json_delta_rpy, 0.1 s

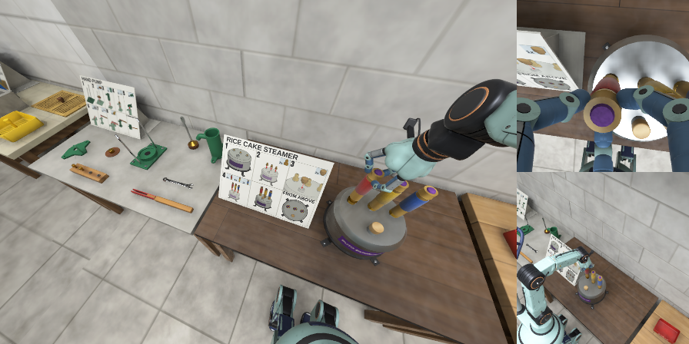R 412 20 333, 24 11 -96, -41 -89 -21, 28, tips 0 -21 145, 20 11 146, -19 11 146. Base. Camera 44 235 723, 56 20 -81, 34 -94 0

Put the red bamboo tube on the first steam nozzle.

{"arm": {"position": {"x": -0.1, "y": 0.0, "z": -4.3}, "grip": 0.10}}
